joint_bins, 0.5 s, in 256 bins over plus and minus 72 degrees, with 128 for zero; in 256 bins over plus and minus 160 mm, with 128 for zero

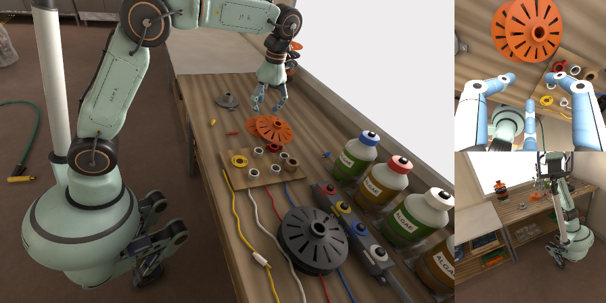R joints 21 10 72 5 84 97, 493 -159 947, 0 -1 -100, -47 -88 0, 56, tips 0 -36 146, 31 18 146, -31 18 146. Torso joints 26. Base. Camera -47 -575 1324, 51 53 -67, 78 -62 10

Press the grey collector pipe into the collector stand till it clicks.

133 145 105 138 141 132 101 128 128 128 128 128 128 128 128 128 128 128 128 128
